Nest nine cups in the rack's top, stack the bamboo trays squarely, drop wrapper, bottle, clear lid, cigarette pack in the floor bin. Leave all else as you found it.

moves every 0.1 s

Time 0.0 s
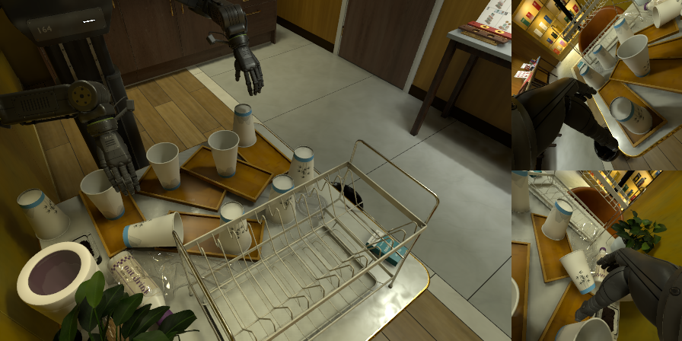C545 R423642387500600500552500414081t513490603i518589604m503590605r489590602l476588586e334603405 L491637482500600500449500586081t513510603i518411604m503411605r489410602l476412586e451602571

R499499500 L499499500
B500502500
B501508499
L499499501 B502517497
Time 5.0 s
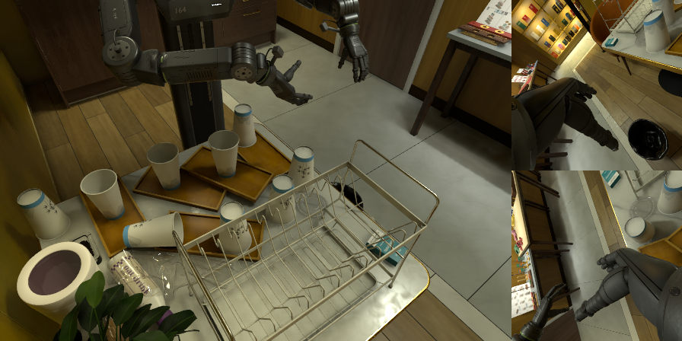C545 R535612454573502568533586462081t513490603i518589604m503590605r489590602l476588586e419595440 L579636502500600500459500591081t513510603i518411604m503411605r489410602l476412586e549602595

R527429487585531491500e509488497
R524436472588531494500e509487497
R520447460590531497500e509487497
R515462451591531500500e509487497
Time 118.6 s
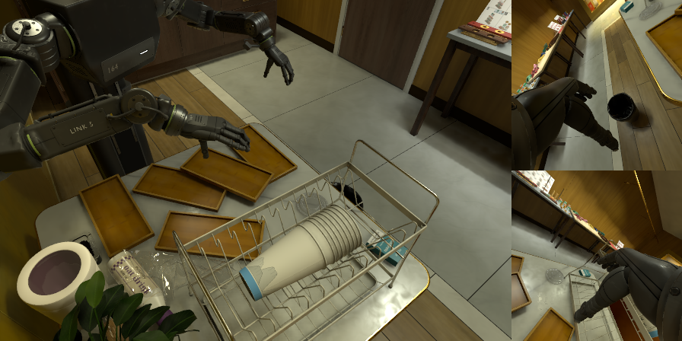C545 R482621389538592503592462505081t513488603i518590604m503590604r489591602l476589585e375597358 L520656526500600500415500553081t513510603i518411604m503411605r489410602l476412586e444621586

R468525567500474500500
R469524565500475500500e496506501
R472521558500477501500
R478517547500481500500
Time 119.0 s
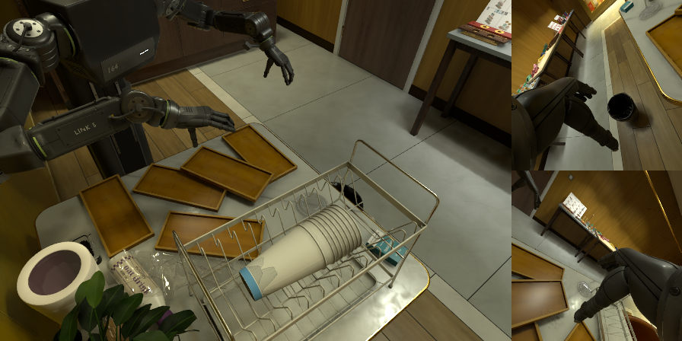C545 R472629411536593512587462532081t513488603i518590604m503590604r489591602l476589585e373599358 L520656526500600500415500553081t513510603i518411604m503411605r489410602l476412586e444621586

R485512532500487500500
R491506518
hold
hold
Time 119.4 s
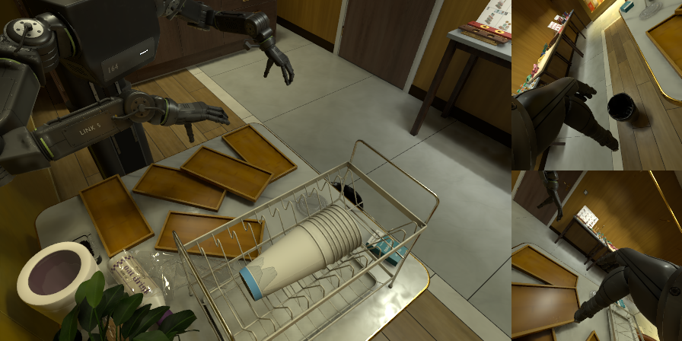C545 R469632420534593516583462541081t513488603i518590604m503590604r489591602l476589585e374601359 L520656526500600500415500553081t513510603i518411604m503411605r489410602l476412586e444621586

hold
hold
R499489500500503500500t499504501i500497501m500499501r500496500l500498501
R499476499499507500500t499509502i500491502m500493501r500491500l501494504
R500457496498514500500t500511501i500489501m500489500r500488500l501492504
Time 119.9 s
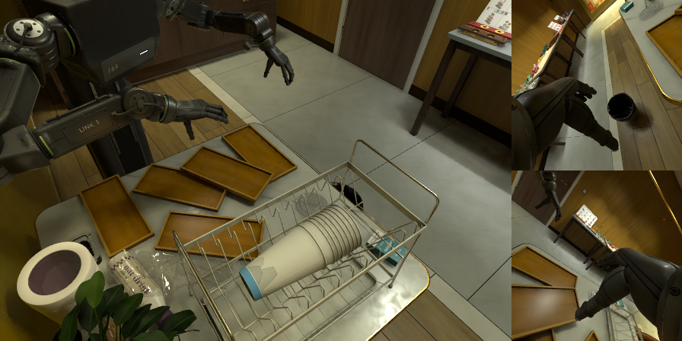C545 R468629420534593515584462539081t513492604i518586605m503588605r489586602l476586587e374600358 L520656526500600500415500553081t513510603i518411604m503411605r489410602l476412586e444621586

R501445490496520500500t500510500i500490500m500488500r500488500
R505442477495525500500t500511500i500489500m500488500r500488500l500492503
R508448462495527501500t500513500i500488500m500488500r500488500l499490502
R511463447496527501500t500513500i500488500m500488500r500488500l499488501
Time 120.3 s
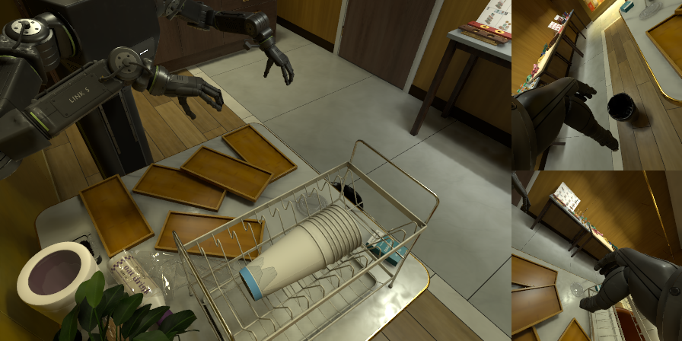C545 R470611412536593501592464518052t513507604i518571606m503572605r489570602l477572593e379594358 L520656526500600500415500553081t513510603i518411604m503411605r489410602l476412586e444621586

R512477436496526501500t500512500i500489500m500488500r500488500l499492499e497484498
R513489430496525502500t500510500i500488500m500488500r500488500e494489498
R514496427496524502500t500510500i500489500m500488500r500495500l500494499e496493499
R515500427496523502500t500508500i500494500m500495500r500495500l500495500e498496499
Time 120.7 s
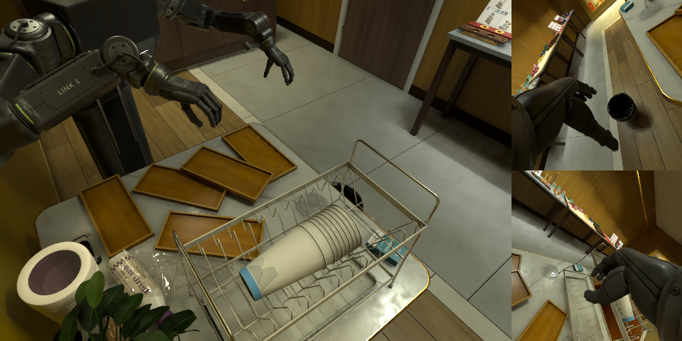C545 R475605390532594487594467491023t513520605i518556606m503557605r489556602l477562592e377590357 L520656526500600500415500553081t513510603i518411604m503411605r489410602l476412586e444621586

R515501427496522502500t500503500i500497500m500496500l500495500
R515501427496522503500t500499500i500498500m500499500r500497500l500495500
R515501426497522503500t500504499i500496499m500497500
R515501426497522503500t500502500i500500499m500499500l500498500
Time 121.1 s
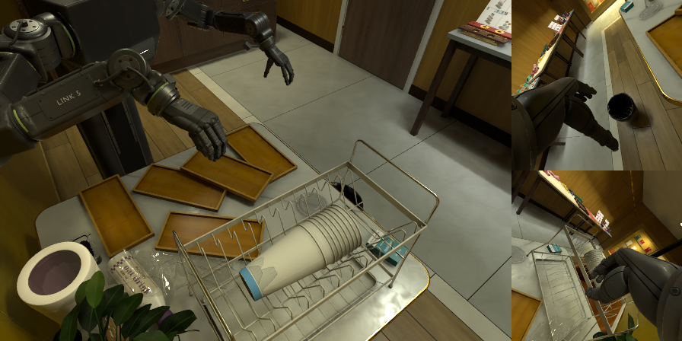C545 R480605365524594477590469468016t513524604i518552605m503553605r489553602l477556592e379589357 L520656526500600500415500553081t513510603i518411604m503411605r489410602l476412586e444621586

R515501426497522503500t500503500i500499500l500499500
R515501427497522503500t500500501i500502500
R515501427497523503500
R515501426497523504500i500501500
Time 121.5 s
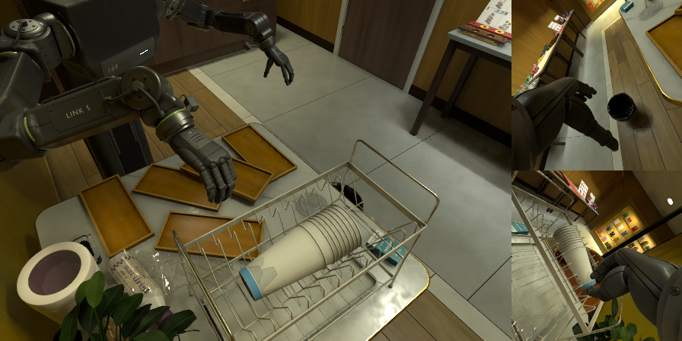C545 R486605339514594470580471447014t513526605i518552605m503552605r489553602l477555592e388588358 L520656526500600500415500553081t513510603i518411604m503411605r489410602l476412586e443621586

R515502427497522504500e542491512
R515507430498521504500t500500499e547489516
R513514436498519503500
R508526455498514502500
